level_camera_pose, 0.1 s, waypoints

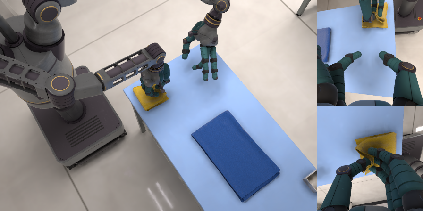R -89 1554 735, -5 100 -2, -94 -6 -34, 1, tips 0 -10 230, 37 4 232, 0 20 237, -37 5 232. L 108 1480 862, -41 81 -43, -54 17 83, 65, tips 0 48 232, 37 -164 206, 0 -45 235, -37 -165 206. Camera 2396, -4 93 37, 100 5 0
R478888434495600498406494466001t500500500i500500500m500500500r500500500 L527870465459581457446517583065t500500500i500500500m500500500r500500500

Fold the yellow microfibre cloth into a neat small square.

R478889434495600498406495465000t500508497m500484494 L527870465459580457446517583065m500501500r500500499
